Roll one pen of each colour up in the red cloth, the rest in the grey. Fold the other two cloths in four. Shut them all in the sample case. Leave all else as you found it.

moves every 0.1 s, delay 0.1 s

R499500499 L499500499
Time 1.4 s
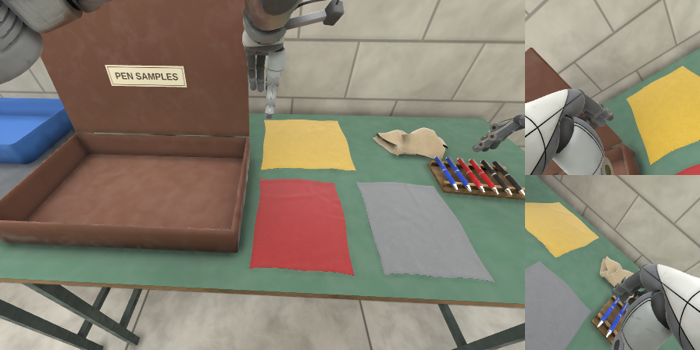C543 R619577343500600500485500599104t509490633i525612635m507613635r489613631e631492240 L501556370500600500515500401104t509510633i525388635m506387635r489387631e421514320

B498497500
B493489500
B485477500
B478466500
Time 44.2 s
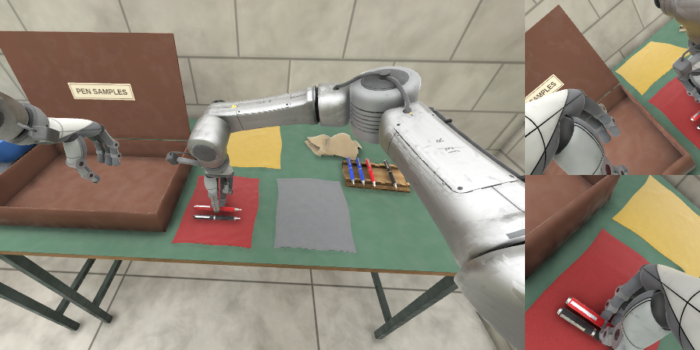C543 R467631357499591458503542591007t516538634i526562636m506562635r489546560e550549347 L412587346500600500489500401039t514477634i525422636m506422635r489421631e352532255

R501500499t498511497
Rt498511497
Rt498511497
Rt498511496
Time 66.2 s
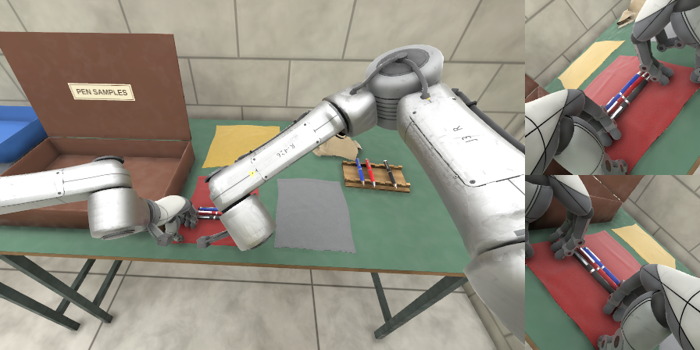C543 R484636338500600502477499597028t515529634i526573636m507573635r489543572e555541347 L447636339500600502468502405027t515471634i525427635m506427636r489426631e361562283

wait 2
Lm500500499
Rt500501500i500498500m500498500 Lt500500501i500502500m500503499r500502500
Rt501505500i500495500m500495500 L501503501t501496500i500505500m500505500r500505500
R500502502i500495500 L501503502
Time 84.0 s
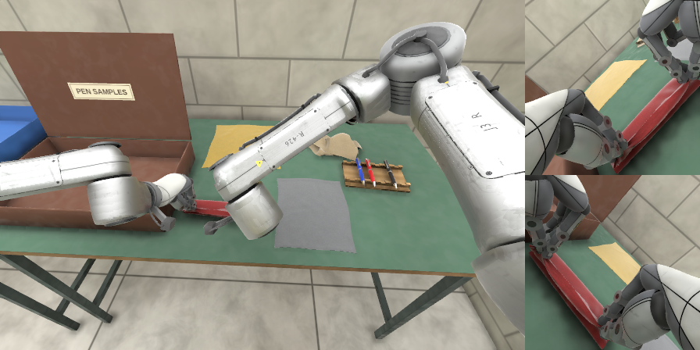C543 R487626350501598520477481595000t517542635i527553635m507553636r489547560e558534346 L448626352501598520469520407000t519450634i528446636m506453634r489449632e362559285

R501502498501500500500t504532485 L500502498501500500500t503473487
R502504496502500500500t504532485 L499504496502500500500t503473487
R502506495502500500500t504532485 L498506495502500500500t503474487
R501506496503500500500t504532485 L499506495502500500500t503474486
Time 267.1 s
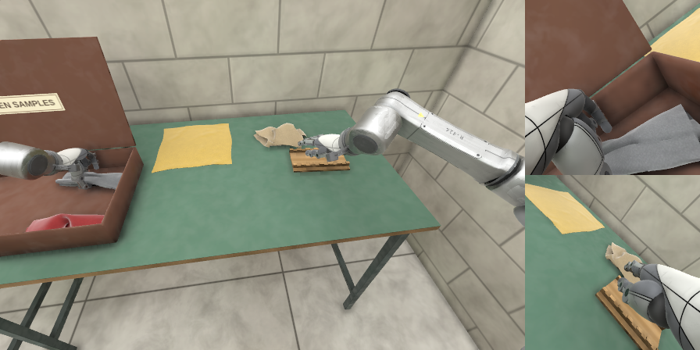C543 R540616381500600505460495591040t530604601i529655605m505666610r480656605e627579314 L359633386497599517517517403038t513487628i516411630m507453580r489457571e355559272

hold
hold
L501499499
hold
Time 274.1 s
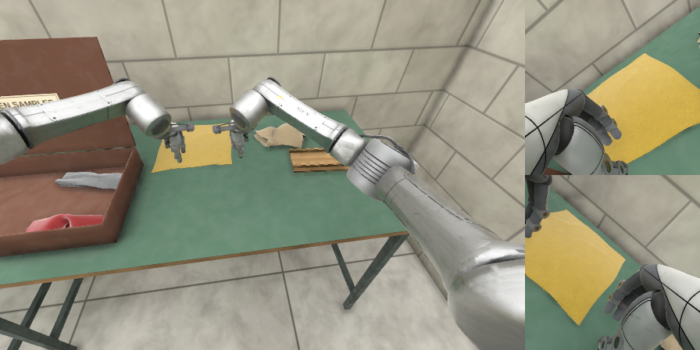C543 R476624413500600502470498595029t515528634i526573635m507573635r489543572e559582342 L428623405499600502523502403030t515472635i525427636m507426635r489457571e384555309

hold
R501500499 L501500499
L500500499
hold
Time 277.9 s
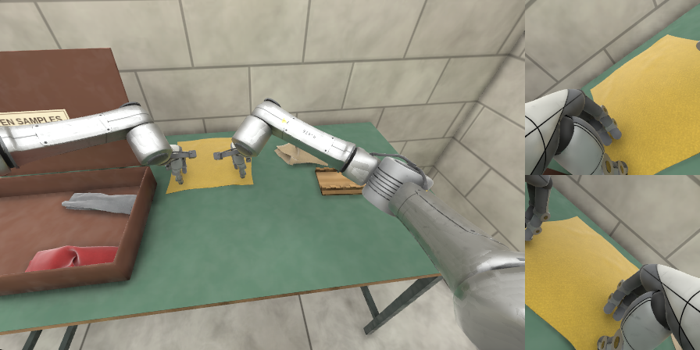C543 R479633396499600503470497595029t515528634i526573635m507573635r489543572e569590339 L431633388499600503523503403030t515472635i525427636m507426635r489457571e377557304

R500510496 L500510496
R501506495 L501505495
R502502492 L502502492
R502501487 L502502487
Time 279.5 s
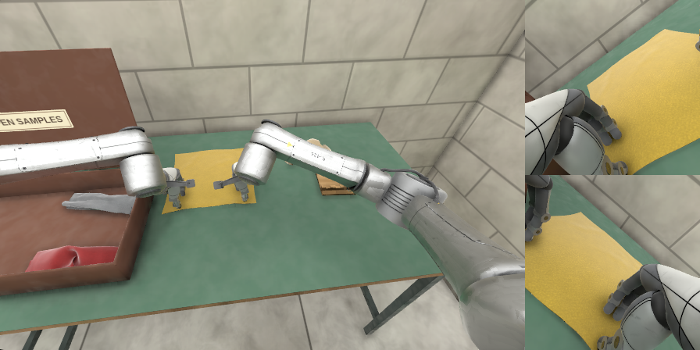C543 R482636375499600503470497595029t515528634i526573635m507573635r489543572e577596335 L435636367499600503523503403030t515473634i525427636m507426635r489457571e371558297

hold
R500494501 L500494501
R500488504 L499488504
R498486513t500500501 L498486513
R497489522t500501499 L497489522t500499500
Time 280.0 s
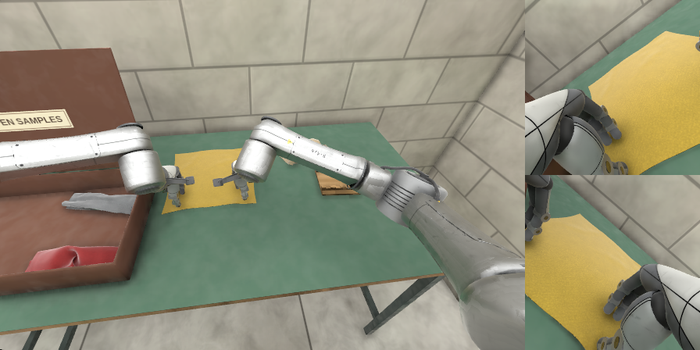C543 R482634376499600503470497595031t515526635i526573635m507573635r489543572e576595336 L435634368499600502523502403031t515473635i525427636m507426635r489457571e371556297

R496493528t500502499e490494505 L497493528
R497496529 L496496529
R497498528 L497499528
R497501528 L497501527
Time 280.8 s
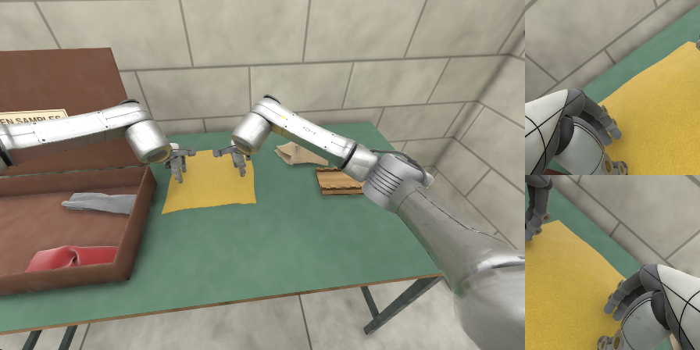C543 R478631397500600502470498595029t515528634i526573635m507573635r489543572e568588340 L431631389499600502523502403030t515472635i525427636m507426635r489457571e378556304

R500501505e496503499 L500500505
hold
hold
hold
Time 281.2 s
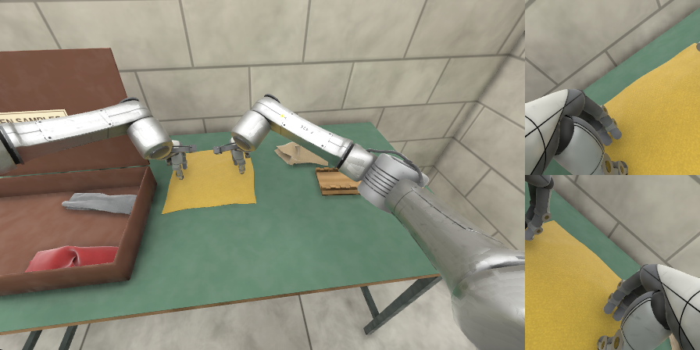C543 R478631400499600502470498595029t515528634i526573635m507573635r489543572e566589340 L430631393499600502523502403030t515472635i525427636m507426635r489457571e379557305

hold
R501505501 L500505500
R501509502 L499510501
R501511501 L499512501
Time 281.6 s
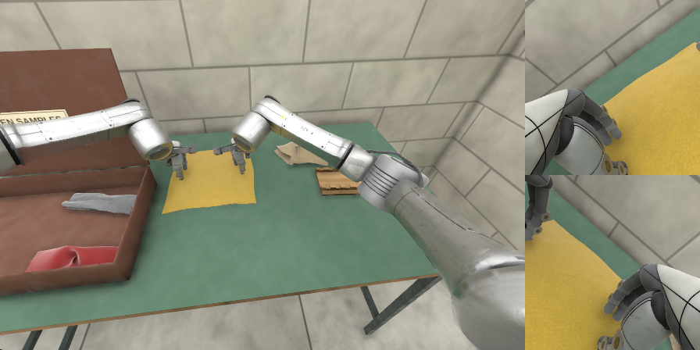C543 R478632401499600503470497595029t515528634i526573635m507573635r489543572e566589340 L430632393499600502523503403030t515472635i525427636m507426635r489457571e379557305

R501510500 L500510500
R500508499 L500507499
R500505498 L500505499
R500503499
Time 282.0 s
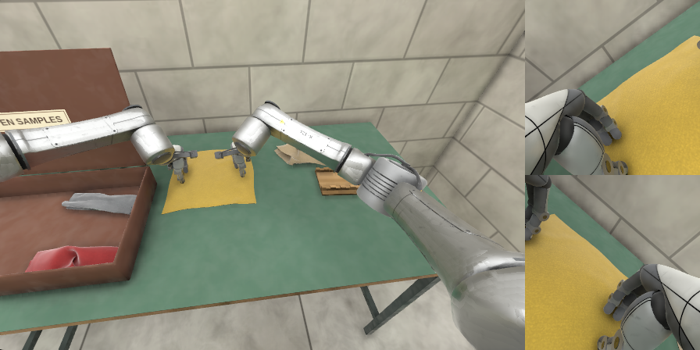C543 R478636401499600503470497595029t515528634i526573635m507573635r489543572e566590339 L430636393499600502523503403030t515472635i525427636m507426635r489457571e380560305

hold
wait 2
Rt500502500i500497500m500497500 Lt501495500i500504500m500504500
Rt501503500i500496500m500496500 Lt501494500i500506500m500505500
Ri500496500m500496500 Lt501494500i500506500m500505500
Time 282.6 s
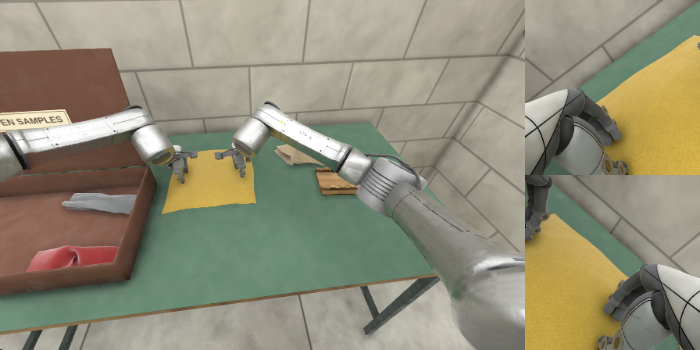C543 R478636401499600503470497595027t515528634i526572635m507572635r489543572e566591339 L430636393499600502523502403026t515471635i525429636m507428636r489457571e380560306

Rt501503500i500496500m500496500 Lt501494500i500506500m500505500
Rt500503500i500496500m500496500 Lt501494500i500506500m500505500
Rt500503500i500496500m500496500 Lt501494500i500506500m500506500
Rt500503500i500496500m500496500 Lt501494500i500506500m500506500
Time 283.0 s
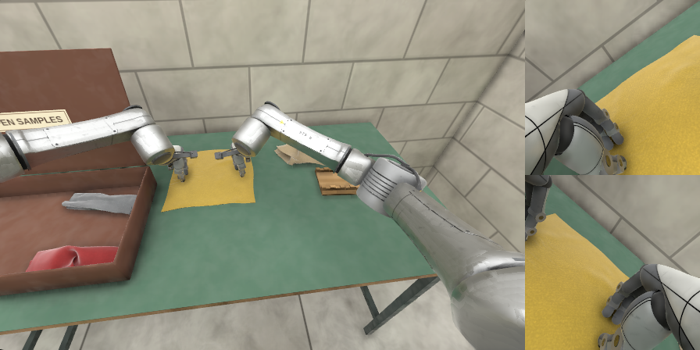C543 R478636401499600503470497595019t515531634i526567635m507566635r489543572e566591339 L430636393499600502523502403013t516465635i526437636m507435636r489457571e380560306

Rt501503500i500496500m500496500 Lt501494500i500507500m500506500
Rt501504500i500495500m500495500 Lt501493500i500507500m500506500
Ri500495500m500495500 Lt501493500i500507499m500506500
Rt501504500i500495500m500495500 Lt501493499i500506498m500506499
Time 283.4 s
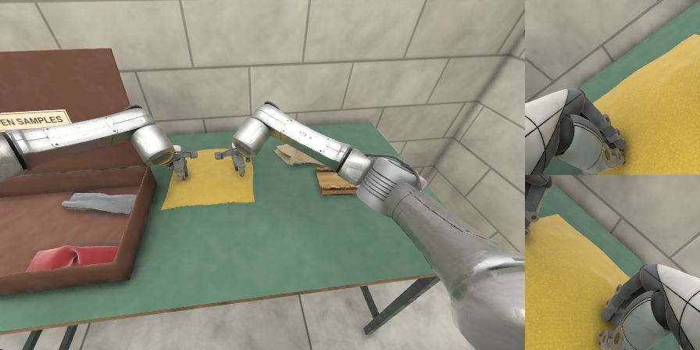C543 R478636401499600503470497595010t516535634i526561635m507561635r489543572e566591339 L430636393499600502523503403000t517458635i526444636m507442636r489457571e380560306

Rt501504500i500495500m500495500 Lt501492499m500506499
Ri500495500m500495500 Lt501490497i498504498m500503498
Rt501504500i500495499m500495500 Lt502479492i496509496m499507495r500499497
Rt501504500i500495499m500495500 Lt504469486i495515494m498512493r500500497
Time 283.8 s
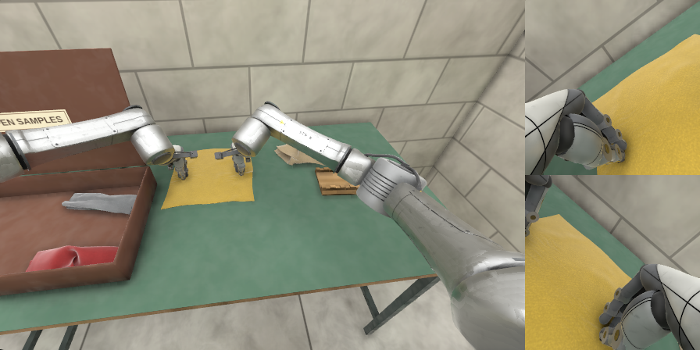C543 R478636401499600503470497595001t517538634i526556636m507555635r489543572e566591339 L430636393499600502523503403000t518455635i526446635m507446635r489457571e380560306

Lt504469485i495517493m499513493r500500497
Rt501504501 Lt504470486r500500497
Rt501505500 Lt504470485r500500497
Rt501506500 Lt503471486i495519492r500500497
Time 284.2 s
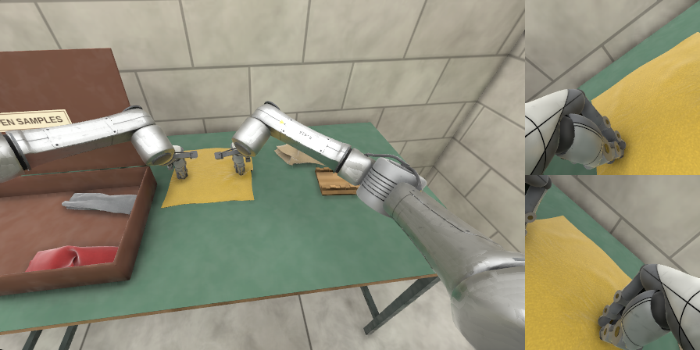C543 R478636401499600503470497595000t517541635i526552635m507551636r489543572e566591339 L430636393499600502523503403000t518451634i524444636m505456630r489456567e380560306

R501502499t501508499 Lt503471486r500499497
Rt501508499 Lt503471486r500499497
Rt501509497i498497499m499496498r500500499 Lt503473486i493518492m500502499r500499497
Rt502520492i497491497m499491495r500500497 Lt503474486
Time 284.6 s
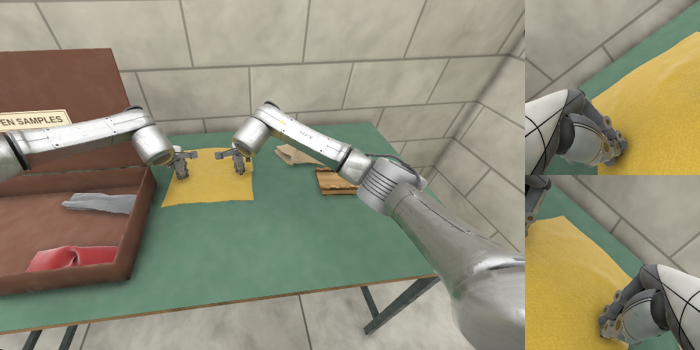C543 R478636401499600503470497595000t517543636i527553635m507552636r489543572e566591339 L430636393499600503523503403000t519449634i528446636m505458629r489456563e380560306

Rt504530486i495486494m498486491 Lt503474486r500499498
Rt504532485i495485493m498485491r500500497 Lt503474487r500499499
Rt504530485r500500497 Lt503474487r500498499
Rt503529486m498488493r500500497 Lt503474487
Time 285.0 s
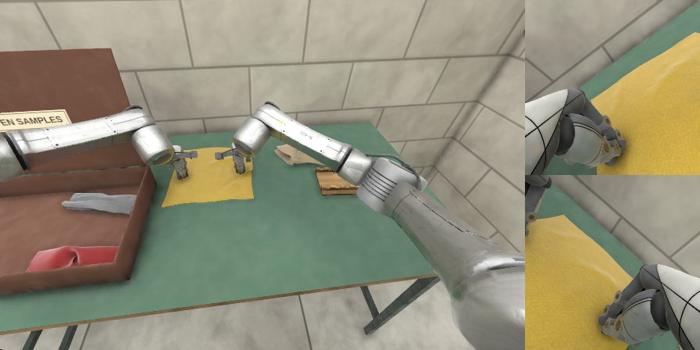C543 R478636401499600503470497595000t518549634i526555636m506545632r489543568e566591339 L430636393499600503523503403000t519449633i526444636m506458629r489454561e380560306

Rt503527486i495482492m499495496r500500497 Lt503473487
Rt503526487r500501497 Lt503473487
Rt503526487m500498498r500501497 Lt503473487
Rt503526487r500501497 Lt503473486
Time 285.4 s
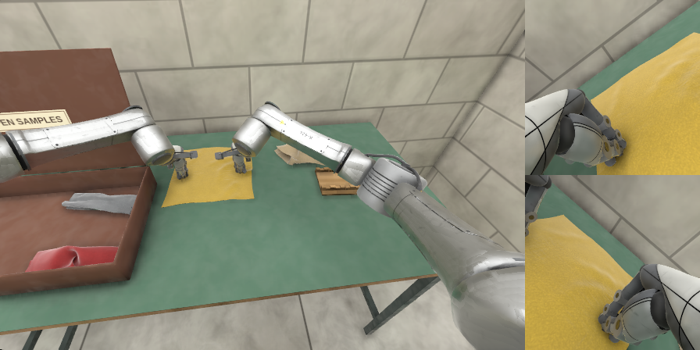C543 R478636401499600503470497595000t519550633i527556636m505541629r489544564e566591339 L430636393499600503523503403000t519449634i526444636m506458629r489453560e380560306

Rt503526487r500501497 Lt503473486
Rt503525487r500501498 Lt503473486
Rt503525487r500501499 Lt503473486
Rt503525487r500502499 Lt503473486
Rt503525487 Lt503473486
Rt503525487 Lt503473486
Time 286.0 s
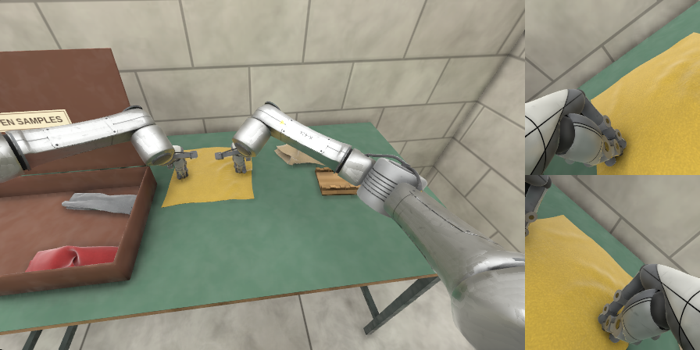C543 R478636401499600503470497595000t519551633i527556636m505541629r489546560e566591339 L430636393499600503523503403000t519449634i526443636m506458629r489453560e380560306

Rt503525487 Lt503474486
Rt503525487 Lt503474486
Rt503525487 Lt503474486
Rt503525487 Lt503474487
Rt503525487 Lt503473487
Rt503525487 Lt503473487
Rt503525487 Lt503473487
Rt503525487 Lt503473486
R500499499t503525487 L500499499t503473486
R500496499t503525487 L500495499t503473486
R500491499t503525487 L501491498t503474486
R501487498t503525487 L501488498t503474486
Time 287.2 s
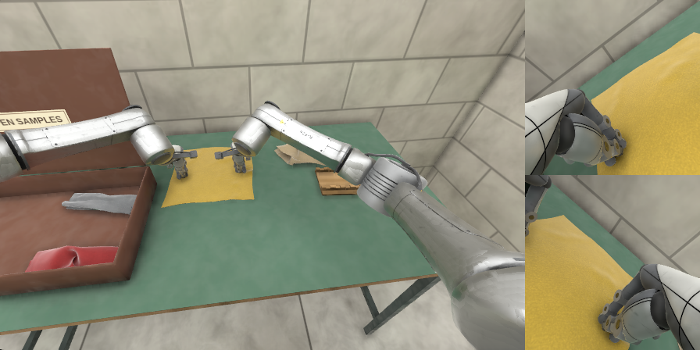C543 R478636401499600503470497595000t519551633i527556636m505541629r489547560e566590339 L430635393499600502523503403000t519448634i526443637m506458629r489453560e380559305

R501485497t503525487 L501485497t503474486
R501484497t499495501i498498499m501514506r500499501 L501483497t503474487
R500482496t499494501i499500499r500498505e500493503 L501482497t499506501i500502499m501488506r500502504
R500482496r500497507e500495502 L501483496i500501499r500503507
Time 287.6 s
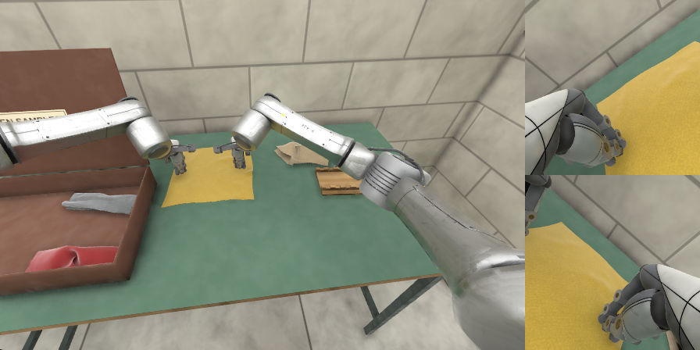C543 R478630400499600503470497595000t519550633i527556636m505543630r489547560e567587340 L430629392499600503523503403000t519448633i526443637m506458629r489453560e378556305

R501489497t500500499i499497499m501506503 L501489497t499507500r500503508
Rt500501499r500500502 Lt499504500
Rm500505503 Lt500501499i499503499m500494503
Rr500501499 Lr500499499
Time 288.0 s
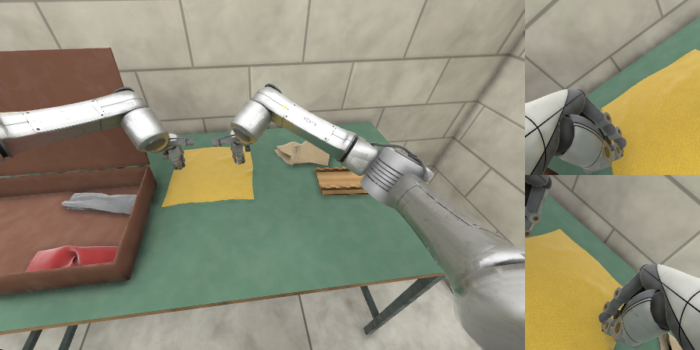C543 R478624400499600503470497595000t518549633i527558636m506548632r489544567e567586341 L430624392499600503523503403000t518451633i527442636m506452632r489457569e378553304

Rt500499500 Lr500499498
Rr500500499 Lr500499498
R500501500499501500500t499496501i500500499m500509504 L500501500499501500500t499504501i500499500m500491503r500500499
R500503502498503500500t497483502i501513502m501521505r500499502 L501502502498502499500t497518502i501487502m500479505r500501501
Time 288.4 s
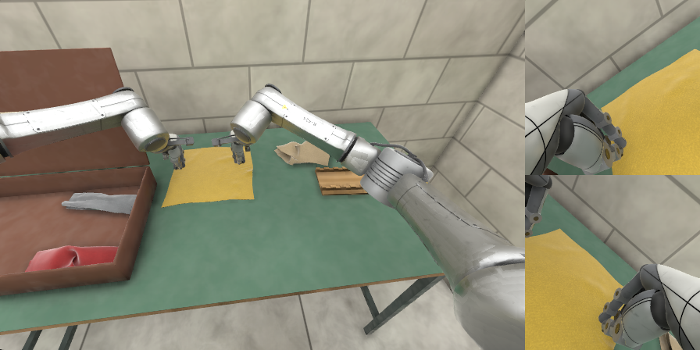C543 R478624400499600503470497595000t518548632i527557636m506548632r489545566e567586341 L430624392499600502523502403000t518451632i527443636m506452632r489456567e378553304

R501504503498503499500t495471501i501524501m500532505r500499505 L501504504t495530502i502474502m500468505r500501504
R501504503t495467500i502528500m500529501r500499505 L501505505499501500500t495532500i500472500m500472501
R501504503i499519499m500517499 L501505504t497522499m500483499r500500503
R501505503t498489499i498511498m500511498 L501505504i498491498m500489499
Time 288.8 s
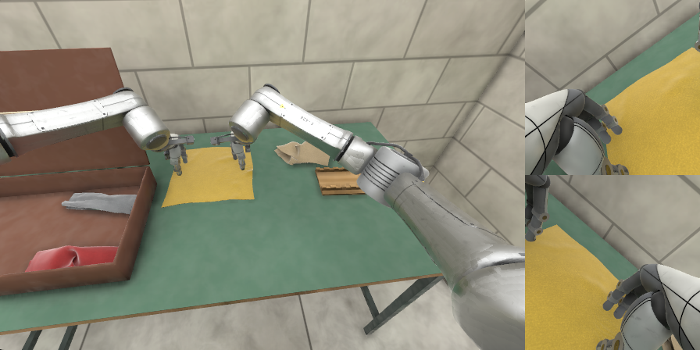C543 R478626401500600500473500596048t513518634i528583637m506581637r489543571e565585341 L431626394500600500521500402048t513482634i528416638m506419636r489457571e379554305

R501505503t500497500i498504499 L501505503t499504500
R501505502i499501499 L502505503i499499499
R501505502 L501505504t500499501m501499500
R501505503t500501501m501500501 L501505504i499501500
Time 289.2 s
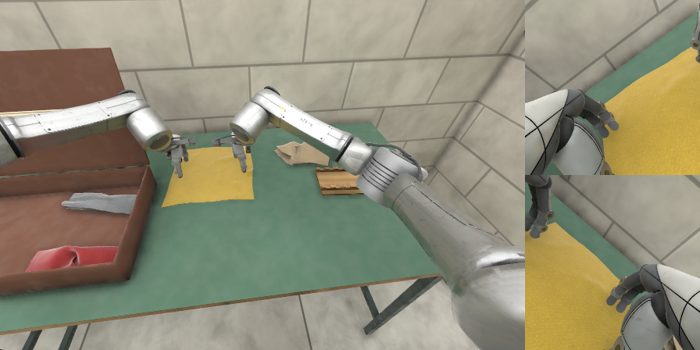C543 R478628402500600500473500596061t512512634i526589636m506589635r489543571e565586341 L431628395500600500521500402061t512489633i526411636m506411636r489457571e380556306

R501505503m501500500 L501505504
R501505502t500501500 L502505504
R501505502 L502505504
R501506503 L501505504
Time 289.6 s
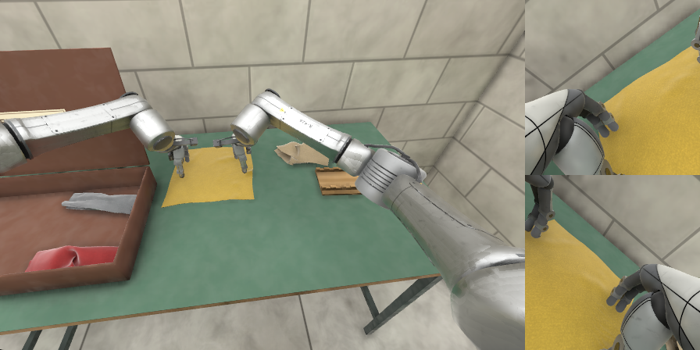C543 R479630404500600500473500596060t512513634i526589635m507589635r489543571e564586341 L431630398500600500521500402060t512487634i526412636m507411636r489457571e382557308

R500506502 L500506503
R500506500 L501506501
R500506499 L501506499
R501506499 L501505499
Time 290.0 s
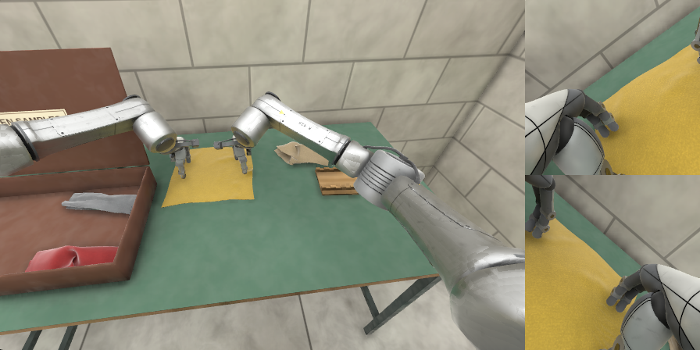C543 R479632405500600500473500596060t512513634i526589635m507589635r489543571e564587341 L431633399500600500521500402060t512487634i526412636m507411636r489457571e383559308

R501506499 L500506499
R501506499 L500506499
R500506499 L500506499
R500506499 L501506499
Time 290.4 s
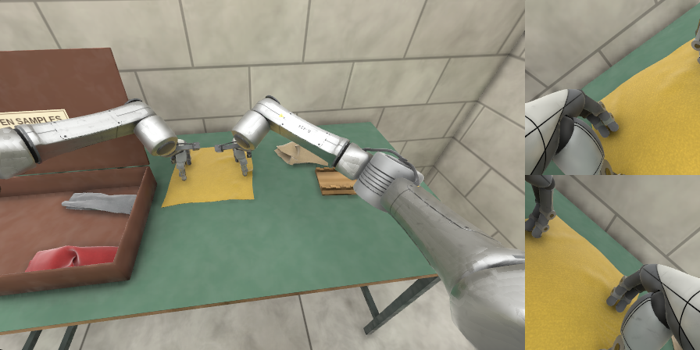C543 R479635405500600500473500596060t512513634i526589635m507589635r489543571e564588340 L431635399500600500521500402060t512487634i526412636m507411636r489457571e383560309

R500505499
L500502499
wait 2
Rt500502500i499498500m500499500 Lt500499500i500501500m500502500
Rt501505500i500495500m500495500 Lt501495500i500505500m500506500
Rt501508500i500491500m500492500 Lt501492500i500508500m500509500
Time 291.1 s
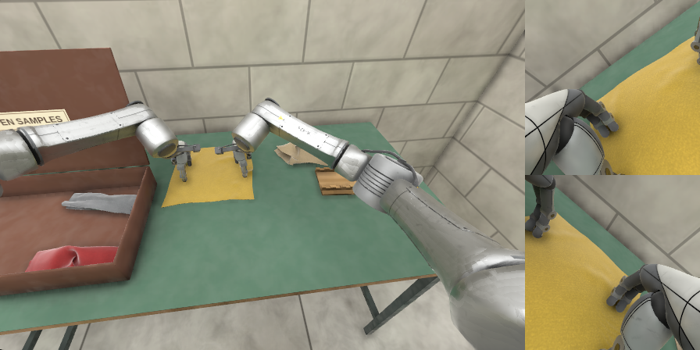C543 R478636405500600500473500596060t512513634i526589635m507589635r489543571e563589340 L431636399500600500521500402059t512487634i526412636m507411636r489457571e384561309

Rt502511500i500489500m500489500 Lt502490500i500510500m500511500
Rt500506500i499497500m500498500 Lt501496500i500506500m500506500
Rt501517497i499492498m500493498r500501498 Lt501497500i500505499m500504499
Rt502527493i499487497m499488496r500500497 Lt500497500
